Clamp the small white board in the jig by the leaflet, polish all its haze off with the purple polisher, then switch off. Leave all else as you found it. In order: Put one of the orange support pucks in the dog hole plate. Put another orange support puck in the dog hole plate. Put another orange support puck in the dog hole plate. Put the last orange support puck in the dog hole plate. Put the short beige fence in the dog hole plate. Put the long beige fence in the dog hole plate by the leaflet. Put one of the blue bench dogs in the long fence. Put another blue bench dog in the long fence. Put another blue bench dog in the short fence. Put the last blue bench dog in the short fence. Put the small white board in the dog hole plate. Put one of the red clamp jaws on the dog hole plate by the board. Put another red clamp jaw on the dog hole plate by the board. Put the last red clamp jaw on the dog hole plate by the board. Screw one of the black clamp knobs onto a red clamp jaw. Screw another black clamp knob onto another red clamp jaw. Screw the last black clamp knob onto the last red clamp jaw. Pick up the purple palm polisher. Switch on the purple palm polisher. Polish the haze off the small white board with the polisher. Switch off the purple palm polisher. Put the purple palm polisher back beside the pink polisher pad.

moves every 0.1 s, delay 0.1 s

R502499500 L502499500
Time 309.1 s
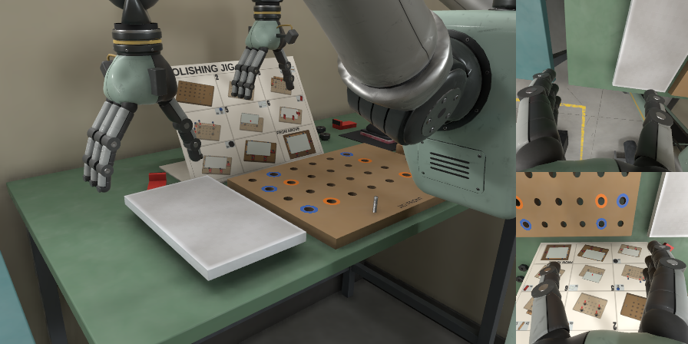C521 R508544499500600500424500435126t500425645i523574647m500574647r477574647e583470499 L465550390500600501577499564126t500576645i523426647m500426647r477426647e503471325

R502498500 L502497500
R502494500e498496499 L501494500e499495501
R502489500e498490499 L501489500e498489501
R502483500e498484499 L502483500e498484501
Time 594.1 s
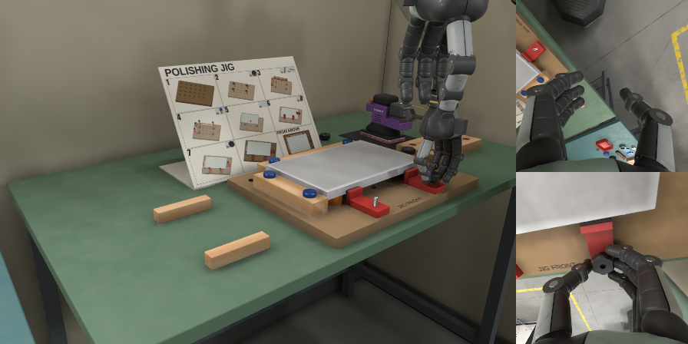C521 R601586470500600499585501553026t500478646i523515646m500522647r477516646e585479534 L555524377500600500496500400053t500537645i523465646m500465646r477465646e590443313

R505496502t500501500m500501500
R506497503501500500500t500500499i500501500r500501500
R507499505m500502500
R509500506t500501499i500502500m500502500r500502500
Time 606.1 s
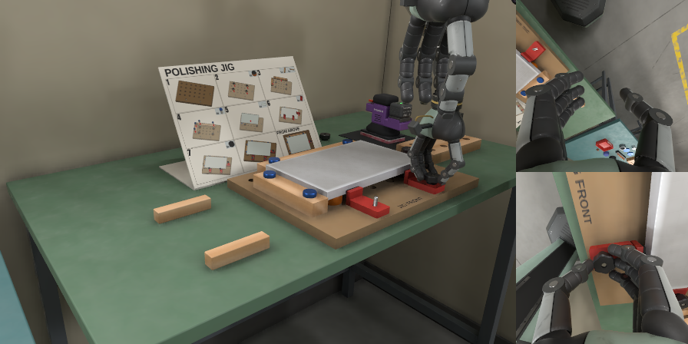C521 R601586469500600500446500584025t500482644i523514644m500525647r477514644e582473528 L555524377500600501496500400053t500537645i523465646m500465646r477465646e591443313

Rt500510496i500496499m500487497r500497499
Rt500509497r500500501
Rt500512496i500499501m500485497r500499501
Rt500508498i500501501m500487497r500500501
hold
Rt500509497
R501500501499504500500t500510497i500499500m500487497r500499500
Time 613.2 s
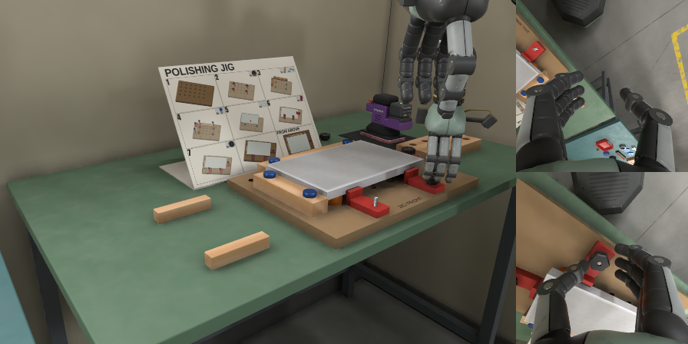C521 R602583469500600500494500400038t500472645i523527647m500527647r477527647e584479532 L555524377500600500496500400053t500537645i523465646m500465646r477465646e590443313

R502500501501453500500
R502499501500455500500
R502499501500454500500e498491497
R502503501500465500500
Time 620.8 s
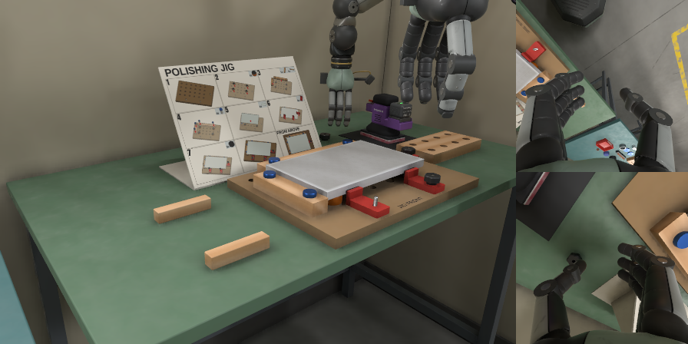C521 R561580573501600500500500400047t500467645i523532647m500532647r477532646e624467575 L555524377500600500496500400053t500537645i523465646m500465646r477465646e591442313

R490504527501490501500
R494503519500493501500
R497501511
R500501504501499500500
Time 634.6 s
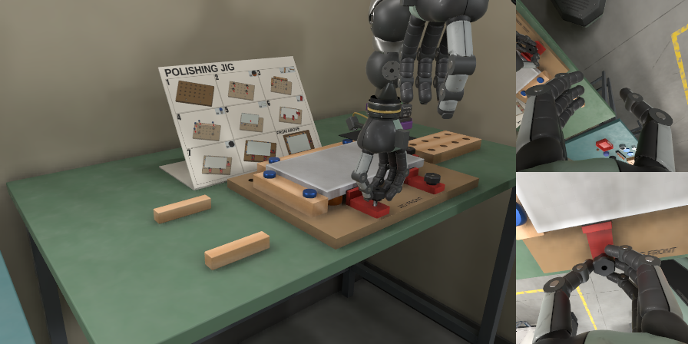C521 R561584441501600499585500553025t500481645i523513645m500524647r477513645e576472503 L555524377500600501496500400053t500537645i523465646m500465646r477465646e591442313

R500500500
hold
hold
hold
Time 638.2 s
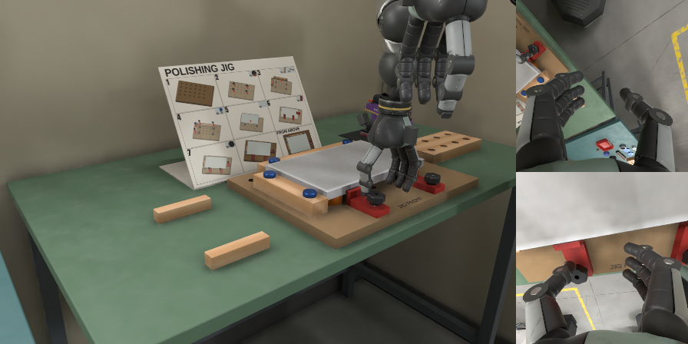C521 R569585453499600500586501552074t500451644i523540646m500543647r477540646e578471514 L555524377500600500496500400053t500537645i523465646m500465646r477465646e591442313

R520500495t500510500m500498500
R519500487t500509500
R514499483t500504501
R507499483
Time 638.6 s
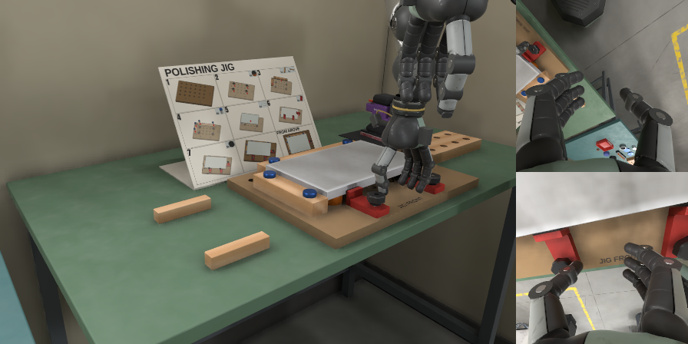C521 R576585448499600500585501552061t500463644i523541646m500541647r477541646e577473511 L556524377500600501496501400053t500537645i523465646m500465646r477465646e591442313

R500500484t500498501
R495500487t500496501
R492499491t500495500
R488499496t500494500
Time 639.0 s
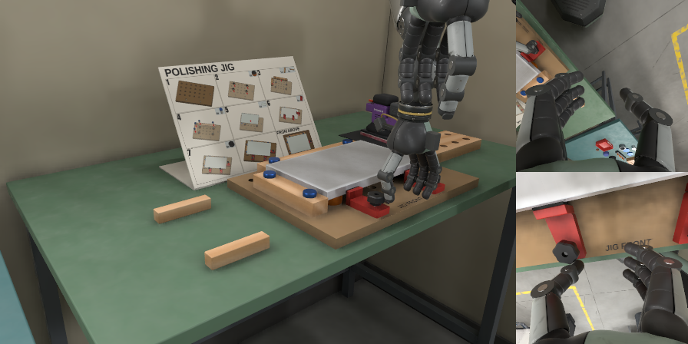C521 R574585442500600500585500553061t500463644i523541646m500541647r477541646e577474506 L555524377500600501496501400053t500537645i523465646m500465646r477465646e591442313

R485499501t500493500
R484499507t500493501
R485500513t500493501
R489500519
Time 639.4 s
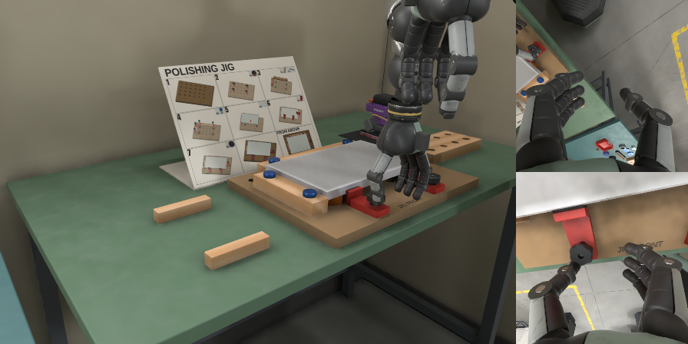C521 R568585444500600499585501553071t500453645i523541646m500541647r477541646e577473506 L555524376500600501496501400053t500537645i523465646m500465646r477465646e591442314

R495500521
R502499520t500502500
R507499518t500505500e501496510
R513500513t500507500
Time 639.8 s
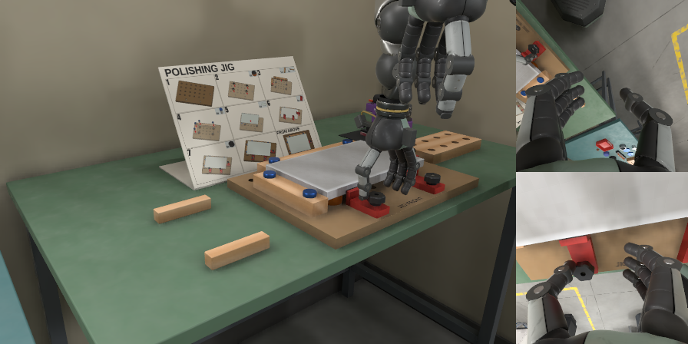C521 R567585451499600500585501552073t500451645i523541646m500541647r477541646e577472512 L555524377500600500496500400053t500537645i523465646m500465646r477465646e591442314

R516500508t500508500
R519500501t500509499
R520500495t500510499
R519499487
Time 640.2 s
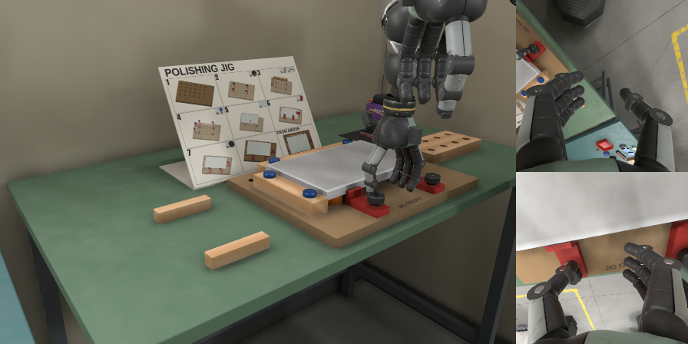C521 R574585452499600500586501551064t500460644i523541646m500541647r477541646e578472514 L555524377500600500496500400053t500537645i523465646m500465646r477465646e591442313

R515499482t500504500
R507500482
R501500484t500498501
R495500488t500496501
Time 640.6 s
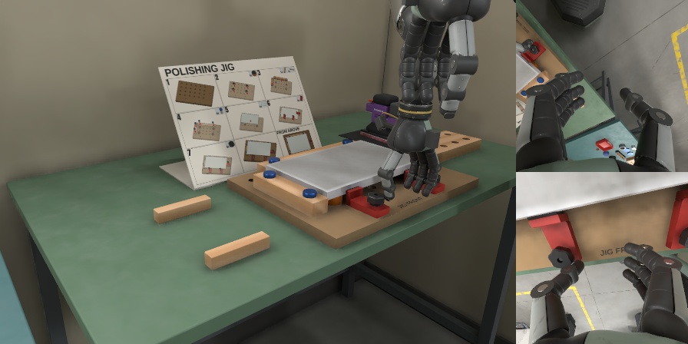C521 R576585445499600500585501552061t500462644i523541646m500541647r477541646e577473508 L556524376500600501496501400053t500537645i523465646m500465646r477465646e591442313

R492499491t500495500
R488499496
R485499501t500493500
R484499506t500493500
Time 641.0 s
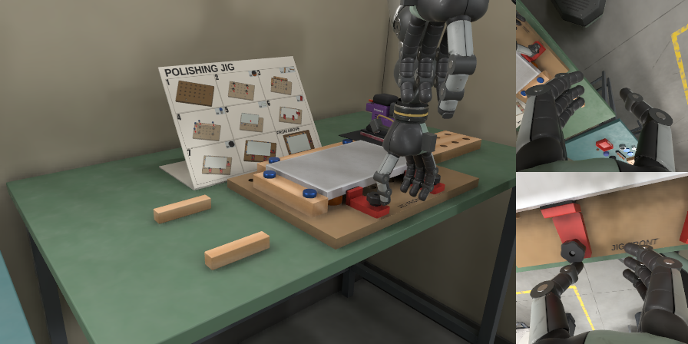C521 R572585442500600499585500553063t500461645i523541646m500541647r477541646e576474505 L556524377500600500496500400053t500537645i523465646m500465646r477465646e591442314

R485499513t500493500
R489500519t500496500
R495500521
R502499520t500503500
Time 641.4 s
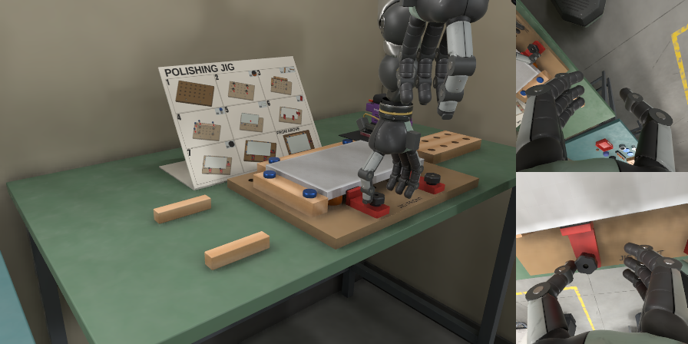C521 R566585447500600500585501553073t500451645i523541646m500541647r477541646e577473509 L555524377500600501496501400053t500537645i523465646m500465646r477465646e590442314

R508499517t500505501
R513500512t500507501
R516500508t500508501
R513500504t500509500
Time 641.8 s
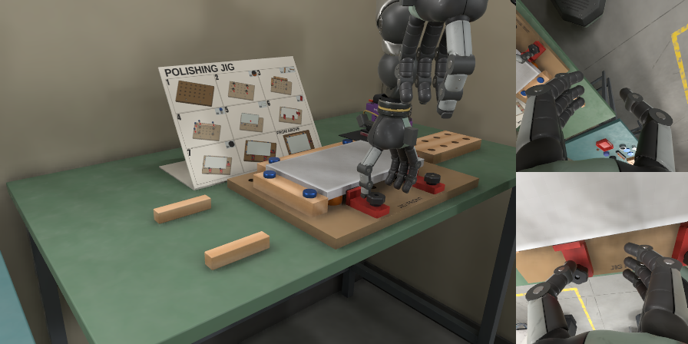C521 R570585453499600500586501552071t500453645i523541646m500541647r477541646e578472514 L555524377500600500496500400053t500537645i523465646m500465646r477465646e591442313

Rt500509500
Rt500508500
hold
hold
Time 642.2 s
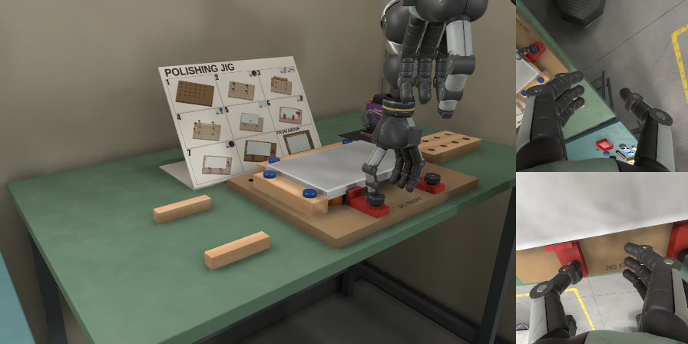C521 R571585453499600500585501552063t500461645i523541646m500541647r477541646e578472514 L555524377500600500496500400053t500537645i523465646m500465646r477465646e591442313

hold
R511500497500499499500t500500499
R518500493t500499499
R519499488t500497499
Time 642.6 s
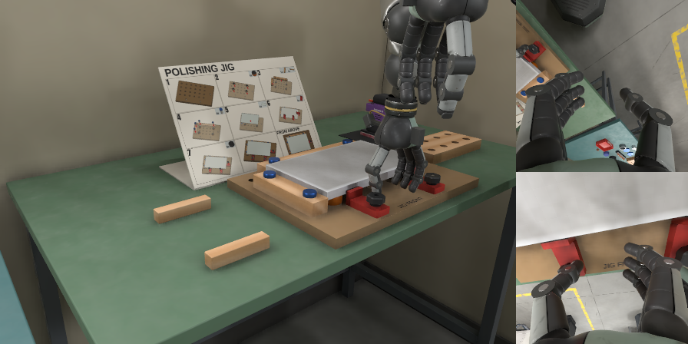C521 R574585452500600500585500552061t500463645i523541646m500541647r477541646e578473513 L555524377500600500496500400053t500537645i523465646m500465646r477465646e591442313

R514499485t500496500
R506500484500499500500t500495500e498501483
R501500485e498499483 Le498499502
R496499488
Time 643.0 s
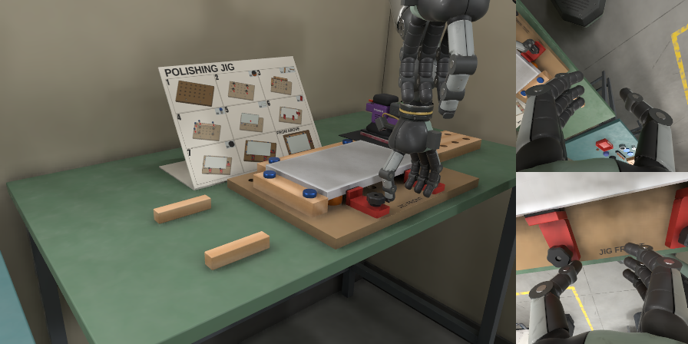C521 R577585444500600500585500553065t500459644i523541646m500541647r477541646e577473507 L555524376500600501496501400053t500537645i523465646m500465646r477465646e591441313

R492499492
R488498496
R487500500500500500500
R487500505t500499501
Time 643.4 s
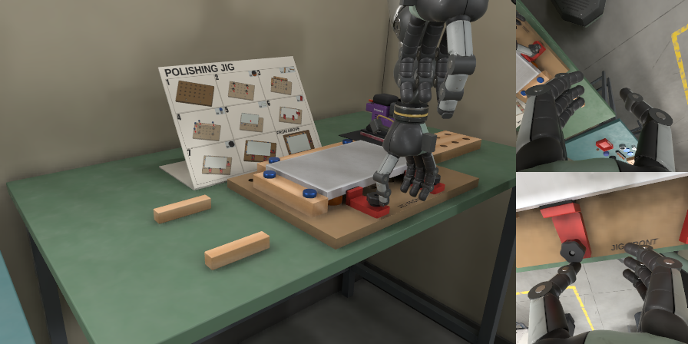C521 R571585442501600500585500553065t500459644i523541646m500541647r477541646e576473504 L556524377500600501496500400053t500537645i523465646m500465646r477465646e591442313

R487499511t500498501
R489500518
R494500523
R502500523
